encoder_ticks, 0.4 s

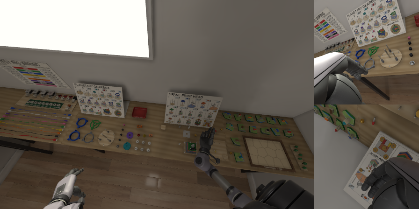R joints -29 14 76 -105 -61 -41, 270 -484 223, 51 -61 61, 34 -50 -79, 35, tips 15 24 125, 23 75 126, 5 71 125, -11 40 66, -27 38 60. L joints -19 19 133 11 -76 14, 369 319 271, 0 0 -100, -100 0 0, 96, tips 15 12 123, 26 -105 124, 5 -106 125, -16 -106 122, -40 -102 103. Torso joints 762. Base. Head -28 58. Camera 221 -32 961, 47 -25 -85, -47 -88 0
1714,2210,2916,856,1357,1577,35,15,24,125,23,75,126,5,71,125,-11,40,66,-27,38,60,1831,2267,3566,2172,1183,2202,96,15,12,123,26,-105,124,5,-106,125,-16,-106,122,-40,-102,103,762,0,0,2048,1730,2708

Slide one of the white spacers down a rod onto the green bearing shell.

1783,2196,2907,995,1301,1844,18,15,35,122,22,65,124,5,63,123,-11,40,65,-27,38,59,1831,2267,3566,2172,1182,2201,96,15,12,123,26,-105,124,5,-106,125,-16,-106,122,-40,-102,103,762,0,0,2048,1730,2708
